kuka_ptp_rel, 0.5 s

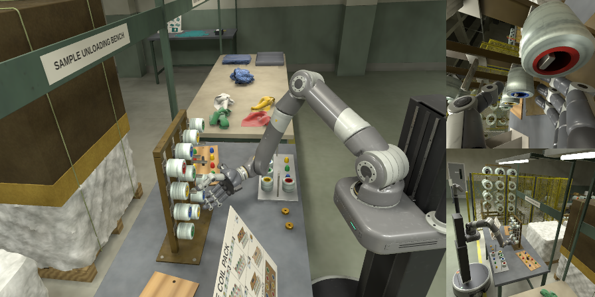R joints 69 60 23 110 74 71 -21, 624 -247 113, 91 40 -16, -6 -25 -97, 67, tips 0 -46 176, 30 44 178, 0 44 178, -30 44 178. Torso joints 761. Base. Camera 591 766 902, -5 -87 -50, -99 9 -5

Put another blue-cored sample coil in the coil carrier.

PTP_REL {A1 0.02, A2 -0.40, A3 0.02, A4 0.17, A5 0.02, A6 0.01, A7 0.21}
GRIP(35.7)
SET_thumb({thumb_x 0.0, thumb_y 8.5, thumb_z 0.1})
SET_index({index_x 0.0, index_y -6.5, index_z 0.1})
SET_middle({middle_x 0.0, middle_y -8.9, middle_z 0.6})
SET_ring({ring_x 0.0, ring_y -6.2, ring_z 0.0})
